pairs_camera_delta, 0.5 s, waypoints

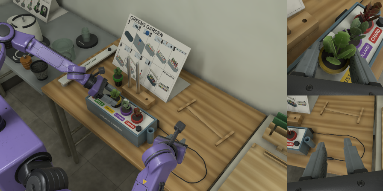R 107 150 988, 32 -11 94, 91 30 -28, 32. L -127 12 1373, 79 52 32, -20 71 -67, 53. Base. Camera 1133, 0 -68 -73

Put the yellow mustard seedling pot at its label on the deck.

R: position x=+0 y=+0 z=+0 | L: position x=+0 y=+16 z=+17 grip=-3 | base forward=+0 left=+0 turn_left=+0.0
